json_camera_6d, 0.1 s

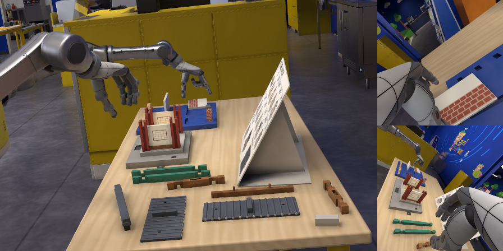R -173 -49 1323, 25 84 48, 49 -54 68, 40, tips 14 23 134, 25 79 135, 6 79 136, -11 80 131. L 34 -138 2266, 16 95 27, -99 15 5, 66, tips 9 5 134, 16 -108 136, 7 -47 80, -11 -44 71. Base. Camera 536, -11 -96 -27
{"right": {"position": [-0.173, -0.049, 1.323], "rotation": [-0.831, -0.065, 0.552, 0.495, -0.538, 0.682], "gripper": 0.040, "thumb": [0.014, 0.023, 0.134], "index": [0.025, 0.079, 0.135], "middle": [0.006, 0.079, 0.136], "ring": [-0.011, 0.080, 0.131]}, "left": {"position": [0.034, -0.138, 2.266], "rotation": [-0.009, 0.271, -0.962, -0.987, 0.151, 0.052], "gripper": 0.066, "thumb": [0.009, 0.005, 0.134], "index": [0.016, -0.108, 0.136], "middle": [0.007, -0.047, 0.080], "ring": [-0.011, -0.044, 0.071]}, "base": [0.000, 0.000, 0.000]}

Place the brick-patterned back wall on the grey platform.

{"right": {"position": [-0.173, -0.049, 1.323], "rotation": [-0.831, -0.064, 0.552, 0.494, -0.539, 0.682], "gripper": 0.040, "thumb": [0.014, 0.023, 0.135], "index": [0.025, 0.079, 0.135], "middle": [0.006, 0.079, 0.136], "ring": [-0.011, 0.080, 0.131]}, "left": {"position": [0.034, -0.135, 2.267], "rotation": [-0.008, 0.272, -0.962, -0.987, 0.152, 0.051], "gripper": 0.066, "thumb": [0.010, 0.004, 0.134], "index": [0.016, -0.108, 0.136], "middle": [0.007, -0.047, 0.080], "ring": [-0.011, -0.044, 0.071]}, "base": [0.000, 0.000, 0.000]}
